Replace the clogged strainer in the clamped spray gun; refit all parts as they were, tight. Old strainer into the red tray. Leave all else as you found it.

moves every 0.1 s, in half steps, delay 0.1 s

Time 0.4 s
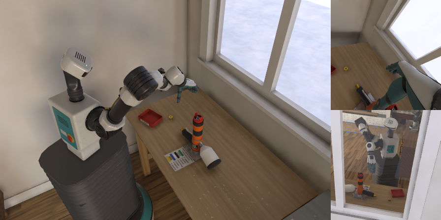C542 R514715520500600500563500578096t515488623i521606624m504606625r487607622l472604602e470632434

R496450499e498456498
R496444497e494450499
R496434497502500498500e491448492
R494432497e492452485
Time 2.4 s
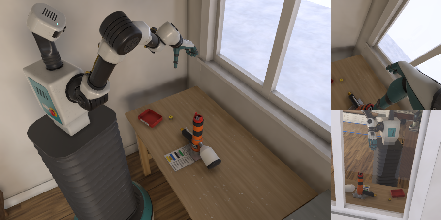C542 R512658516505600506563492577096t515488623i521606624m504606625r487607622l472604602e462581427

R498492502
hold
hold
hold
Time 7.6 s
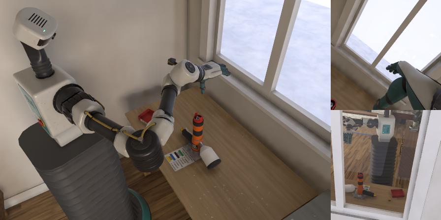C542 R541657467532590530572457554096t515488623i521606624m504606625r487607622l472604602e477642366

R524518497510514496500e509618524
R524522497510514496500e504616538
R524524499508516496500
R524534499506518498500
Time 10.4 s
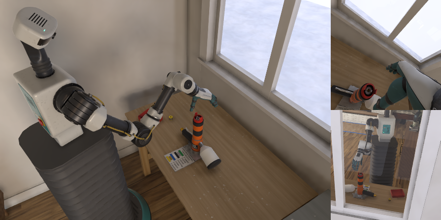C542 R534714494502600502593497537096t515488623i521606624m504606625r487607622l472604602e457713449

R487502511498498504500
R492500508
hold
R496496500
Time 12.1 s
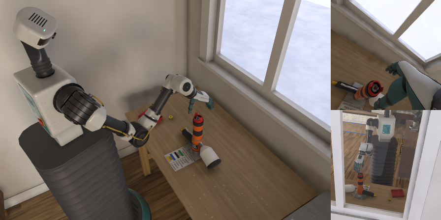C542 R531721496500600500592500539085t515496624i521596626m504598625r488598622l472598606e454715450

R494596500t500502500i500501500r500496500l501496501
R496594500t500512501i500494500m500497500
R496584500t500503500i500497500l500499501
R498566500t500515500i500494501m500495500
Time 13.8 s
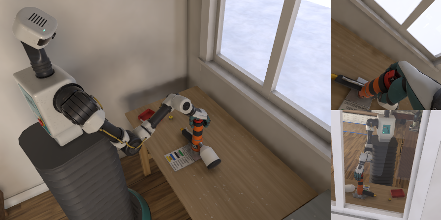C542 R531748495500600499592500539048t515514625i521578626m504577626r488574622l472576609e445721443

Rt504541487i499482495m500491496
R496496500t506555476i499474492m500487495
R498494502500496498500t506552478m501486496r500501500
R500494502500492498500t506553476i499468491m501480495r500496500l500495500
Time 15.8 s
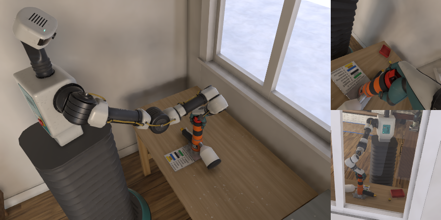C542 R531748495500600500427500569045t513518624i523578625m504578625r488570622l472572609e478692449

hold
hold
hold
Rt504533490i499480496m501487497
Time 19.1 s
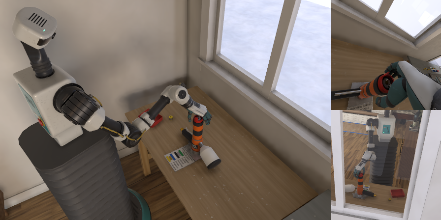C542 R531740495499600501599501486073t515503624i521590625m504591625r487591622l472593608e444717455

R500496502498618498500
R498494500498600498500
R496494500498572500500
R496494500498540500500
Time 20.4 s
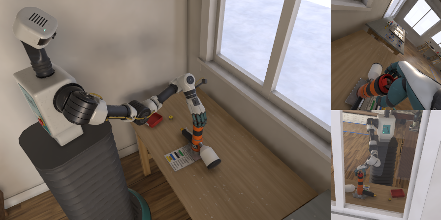C542 R531740496500600499546499411065t515507624i521587625m504587625r487587622l472588609e455700470

R496496500500498500500t500498500i500492500m500488500r500488500l500494500
R496496500500496500500t501513499m500497499r500496500l500499500
R496496502500492500500t502530494i499487498m500495498
R496496502500478500500t503543488i499482496m500493497
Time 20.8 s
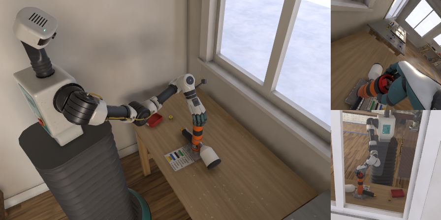C542 R532740495500600500548500413051t515511624i521578626m504578626r488573622l472576609e455701470

R496496502500458500500t502540488m500491497
R496496500500426500500t502540488i499476495m501486497r500497500l500497500
R496496498500400500500i499475494
R496496498500384498500t502538488m501485497
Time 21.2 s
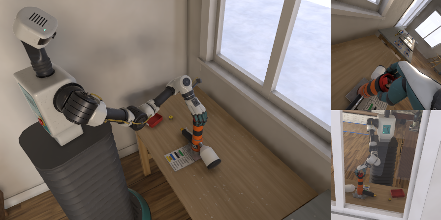C542 R531740496499600500571500430049t516516624i521580626m503580625r487575622l472576609e450707466

R496496498500380498500
R496496498500380500500
R498496498500378500500
R498496498500380500500
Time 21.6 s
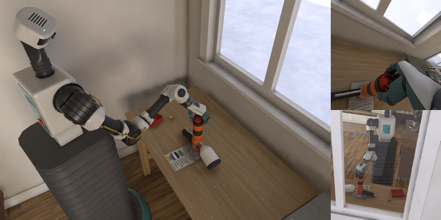C542 R531740496500600499600500502049t516516624i521579625m504580626r487573622l472574609e444718453

R498496498502378500500
R498496498502380500500
R498496498502378500500t501540487
R500496498500380500500
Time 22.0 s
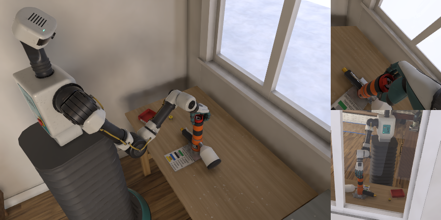C542 R530740496500600499566500575049t516516624i521579625m504579626r487572622l472574609e453719436

R500496498500380502500
R500496500500380502500
R500496500502382502500
R500496500502394502500
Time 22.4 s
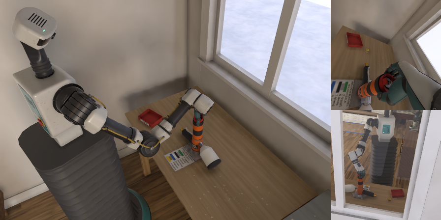C542 R530740495501600499491501600048t516516624i521579625m504579626r487572622l472574609e468709433

R500496500500410502500t500539488
R500496502498420502500
R500496502500434502500
R498496502500450502500
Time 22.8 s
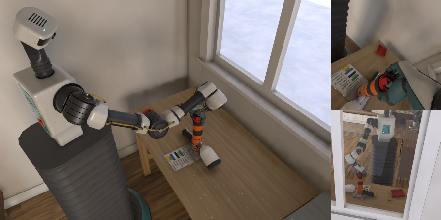C542 R531740495501600500432501573048t516516624i521579625m504580626r487572622l472574609e478694447

R498496502500472500500t499539488i499476495
hold
hold
hold
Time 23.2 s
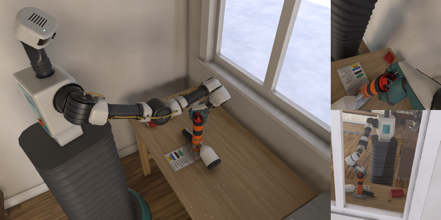C542 R531740495500600500417500556048t516516624i521579625m504580626r487572622l472574609e481684454

R498496500500500500500
hold
hold
hold
R496496502500504500500t499524495i499485498m501491498
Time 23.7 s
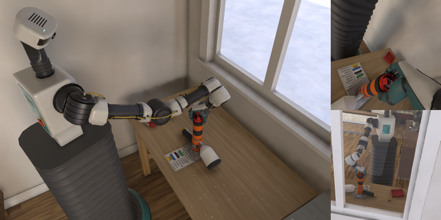C542 R531740495501600500417500555049t516516624i521579626m504580626r487573622l472574609e481685454

R496496504498508500500t500504500i500497500m500498500
R498496504498524502500t500498500i500502500m500502500r500502500l500502500
R498496504500542502500t500497500i500504500m500504500r500504500l500504500
R498496500500564500500t500491499i499508500m500508500r500512500l500511500
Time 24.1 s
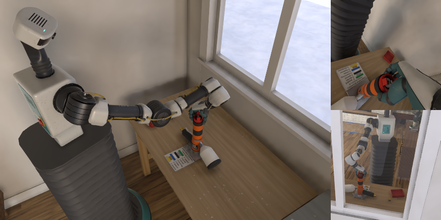C542 R531740495501600500420501560052t516514625i522581626m504581626r487573622l472574609e480687453

R496496498500578500500t500485499i499514499m500511499r500516500l501514500
R494496498500588500500t500490500i499509500m500506500
R496494500500602500500t499497500i500501500m500502500
R496496502500614500500t499502500m500499500l500503499
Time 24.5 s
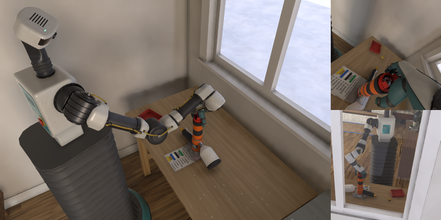C542 R531740495500600499459501591077t516501624i521594625m504591625r487589622l473590609e474702439

R496496504502620500500
R496496504502620498500
R498496504500620498500
R498496502500620500500
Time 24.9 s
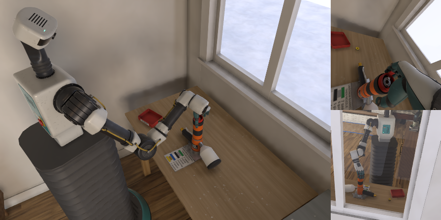C542 R531740495500600500536500593073t515503624i521591626m504591625r487590622l472592608e461715431

R498496502500622500500
R500498502498622500500
R500496504496620500500
R498496504496620500500
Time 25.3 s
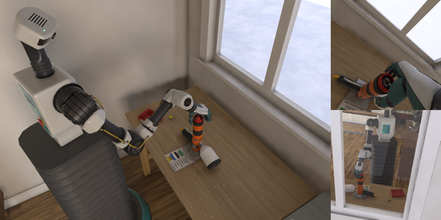C542 R531740495499600501593500536073t515503624i521591626m504591625r487590622l472592608e447720445

R498496504498620498500
R498496502498622498500
R498496502498620500500
R498494502498612502500
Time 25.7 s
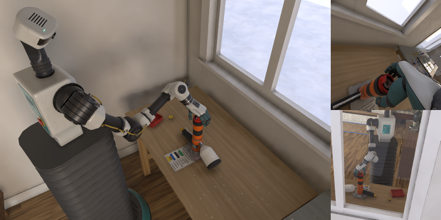C542 R531740495500600501590500456073t515503624i521591626m504591625r487590622l472592608e446713460

R498494502498586500500
R496494500498552500500
R496494498498524500500
R496494498500508500500
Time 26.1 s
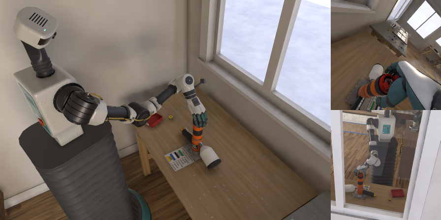C542 R531740496500600500549500413073t515503624i521591626m504591625r487590622l472593608e455701470

hold
hold
hold
hold
hold
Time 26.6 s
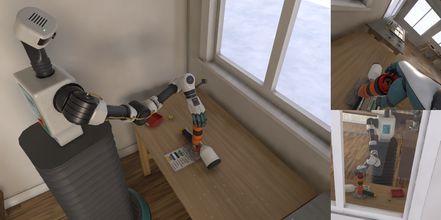C542 R531739496500600500546500411073t515503624i521591626m504591625r487590622l472593608e455700470

R498496502
hold
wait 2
R498496500500498500500t500510501i500493500m500492500r500493500l500493501
R496496500500496500500t500514501i500489500m500488500r500489500l500488501
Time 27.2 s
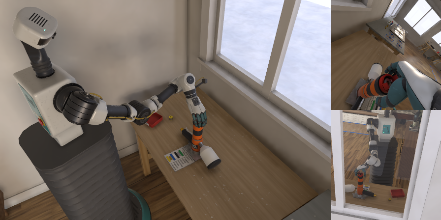C542 R531739496500600500546500411073t515503624i521591626m504591625r487590622l472593608e456700470

R496498500500494500500t500512500i500489500m500488500r500489500l500487500
Rt500509500i500489500m500488500r500488500l500489500
R498496500500496500500t500498500i500498500m500499500r500495499l500497500
R498496500500494500500t500513498i499494499m500496498
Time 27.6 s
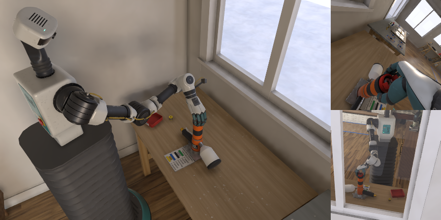C542 R531739496500600500548500412052t515513625i521580626m504580626r487577622l473577609e455701470

R496498502500478500500t502529493i499487497m500493497r500501500
R496496502500458500500t503540488i499481496m501489497
R496496500500426500500t502537489i500480496
R496496500500400500500t502538488i500476495m501484497r500496500l500496500
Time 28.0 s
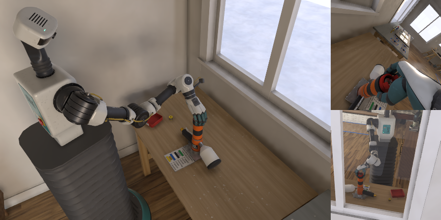C542 R531740496499600500561500420049t516516624i521580625m503580625r487575622l473577609e453704468

R496496498502384498500
R498496498502380498500t501538488i499476495
R498496498500378500500
R498496500498378500500
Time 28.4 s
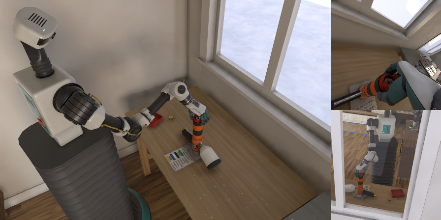C542 R531739496500600500598500481049t516515624i522579625m504579625r487572622l473573609e444716456

R498496500500380500500
R498496498502378500500
R498496498502380500500
R500496498500380500500
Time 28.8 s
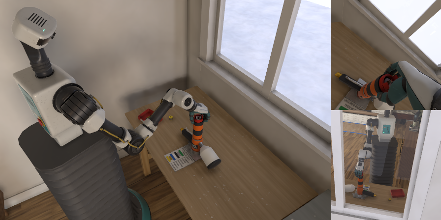C542 R530739496500600499580500560049t516515624i521578625m504579625r487572622l473573609e450720440

R500496500500380502500
R500496498500380502500
R502496498500380502500
R502496500500382502500
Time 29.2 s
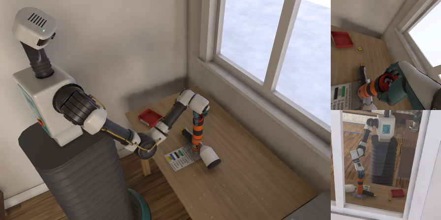C542 R530739495501600499511501599049t516515624i521578625m504579625r487572622l472573609e465712432

R502496500500394502500
R502496500500408502500t499539487
R502496502500420502500
R500496502500434502500
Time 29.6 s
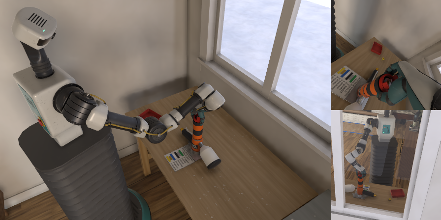C542 R530739495501600500442501582049t517515624i522579625m504579625r487572622l472573609e476698444

R500496502500450500500t498539488
R498496502498472500500
hold
hold
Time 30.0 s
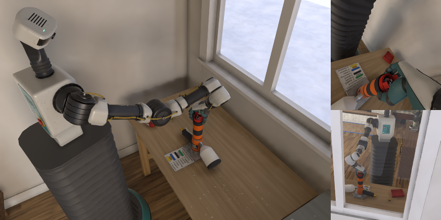C542 R531739495500600501417500556049t517515624i522579625m504579626r487572622l472573609e481685454

hold
R498496500500500500500t497538488
hold
hold
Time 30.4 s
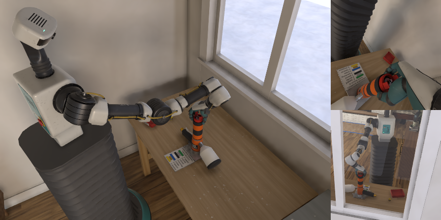C542 R531739495500600501417500555049t516516624i522579625m504580626r487572622l472573609e481684454

Rm501484496r501494499
Rt498535490i499479496m501486497r501495499
R498496504498502500500t499516498i499490499m500493499r500498499
R498496504498506500500t500499500i500501500m499500500r500502500
R498496504498520500500t500498500i500503500m500503500r500504500l500503500
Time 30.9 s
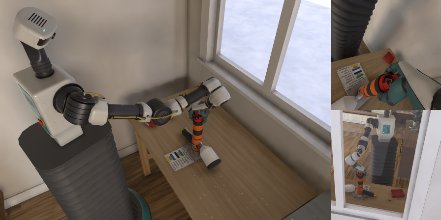C542 R531739495500600500417500556050t516514624i522579625m504580626r488571621l472573609e481684454

R500496504498536500500t500497500i500505500m500505500r500506500l500505500
R498496502500556500500t499487499i499512500m500512500r500517500l500516500
R496496500500574500500t499487499i499514499m500509499r500516500l500517499
R492496496500586502500t499493500i499506500m500504500
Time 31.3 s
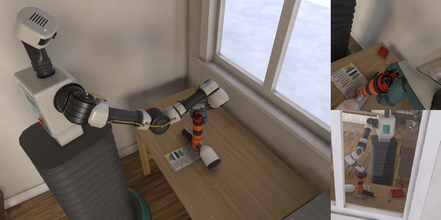C542 R531739496501600500436501577069t516505624i522590626m504589626r488584622l472586610e478693448

R494494498500596500500t499500501i500498500
R496496502502610500500i500496500m500499500
R498496504502618500500t500502500
R498496504502620500500
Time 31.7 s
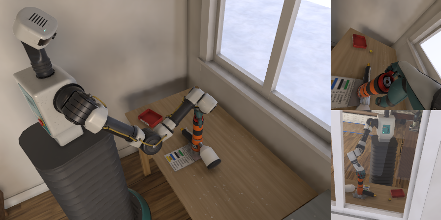C542 R531739495500600499500501600073t515502625i521591625m504590626r488591622l473592608e469708433

R498496504500622498500
R498496502500622498500
R498496502498620500500
R498496502498620500500
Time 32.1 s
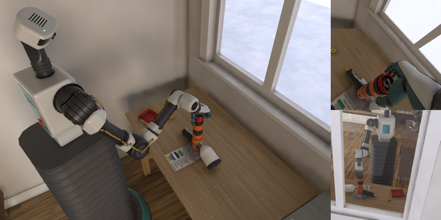C542 R531739495500600501574500567072t515503624i521590625m504590625r488591622l473592608e454719436

R498496502498622500500
R498496502498620500500
R498498504498620500500
R498496504496620500500
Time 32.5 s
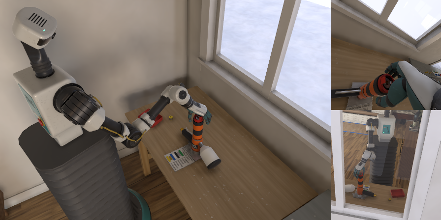C542 R531739495500600501600501492072t515503624i521590625m504590625r488591622l473592608e445718452

R498496504496622500500
R498494502498618500500
R498494500498594500500
R498492500498564500500
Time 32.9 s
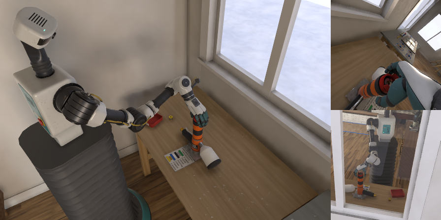C542 R531739496500600500563500422072t515503624i521590625m504590625r488591622l473592608e450707466

R496494500498532500500
R496494500500512500500
hold
hold
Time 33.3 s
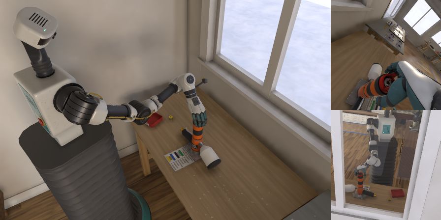C542 R531739496500600500545500411072t515503624i521590625m504590625r488591622l473592608e456700471

hold
R498496500500498500500t500511500i500488500m500489500r500489500l500489501
R496496500500496500500t500512500i500487500m500488500r500488500l500488501
R496496500500494500500t500511500i500488500m500488500r500488500l500488500
Rt500505500i500492500m500488500r500488500l500490500
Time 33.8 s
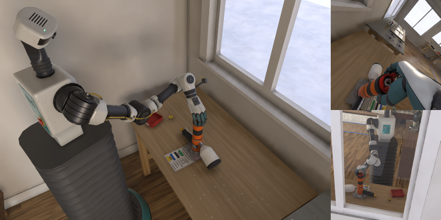C542 R531739496500600500546500411055t515511624i521581625m504582625r488582622l473582610e455700470

R496498500500496500500t501512499m500497499r500496500l500498500
R496498502500494500500t502528495i499487498m500495498
R496498502500478500500t503541489i499481496m501491497
R496496502500458500500t502539489i499480496
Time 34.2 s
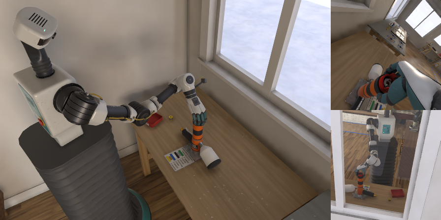C542 R531739496500600500549500413051t516513625i521579626m504580626r488574622l473576609e455701470

R496498500500426500500t502539488i499475495m501485497r500497500l500497500
R496498500500398500500i499475494
R496496500500382500500
R496498498500380500500m501485496r500494499
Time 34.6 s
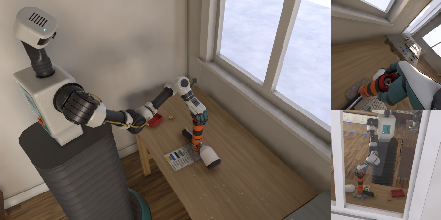C542 R531739496500600500583500444049t516515624i521579626m504580626r488573622l473575609e448710464

R496498498502380500500
R496496498502378500500
R498496500500378500500t500540488r500499500
R498496500500380500500
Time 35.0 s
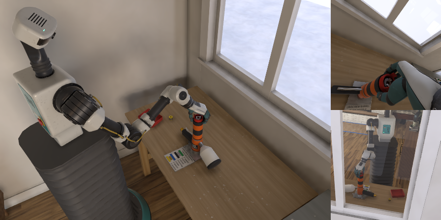C542 R531739496499600500597501523049t517515625i521579625m504579625r487570622l473574609e445719449

R498496498502378500500t500540487r500501500
R498496498502378500500
R498496498502380500500t500540487r501499499
R500496498500380502500t499540487r501496499
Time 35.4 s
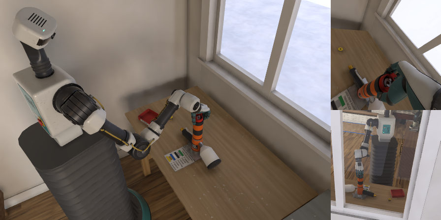C542 R530739496500600499550501587049t517515625i521578625m504579625r487572622l473574609e458717434

R500496498500380502500i499477495r500495499
R502496500500382502500
R502496500502394502500
R502494500502406502500r500498500
